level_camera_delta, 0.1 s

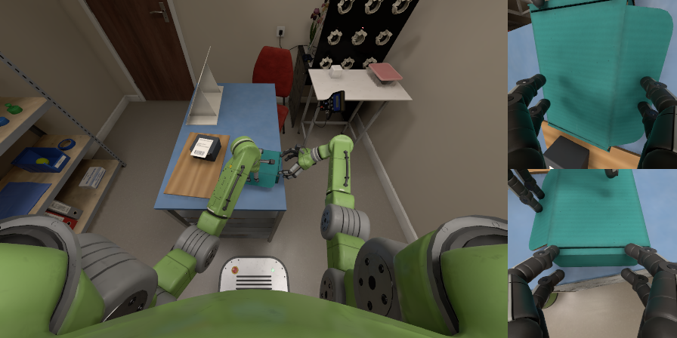R 142 662 446, -71 70 13, 18 -1 98, 81, tips 19 -48 146, 18 48 147, -18 48 146, -18 -47 147. L 8 643 434, 14 91 40, -15 42 -90, 118, tips 19 68 147, 18 -66 147, -18 -67 147, -18 72 146. Base. Head 0 57. Camera 1573, 0 84 54, 100 0 0

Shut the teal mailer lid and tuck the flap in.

R499509499499500499499t499503500i500502500m500500500r500500500 L501511503498500500507t500503500i500495500m500495500r500504500 B500500500
